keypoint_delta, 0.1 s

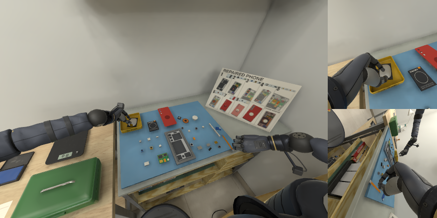R 372 525 286, -17 82 55, -98 -7 -20, 0, tips 16 40 121, 17 51 122, 6 44 73, -10 40 64, -21 39 58. L -210 500 439, 45 88 15, 31 0 -95, 6, tips 15 -32 125, 16 -62 126, 7 -44 74, -10 -40 66, -21 -39 59. Base. Camera 1459, 0 68 73, 100 0 0

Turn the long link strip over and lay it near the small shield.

R502512486504482525490481522t499491503i498512503m500500502r500500502l500500502 L500501500499500504502500495t500500500i500501499m500500500r500500500l500500500 B500500500
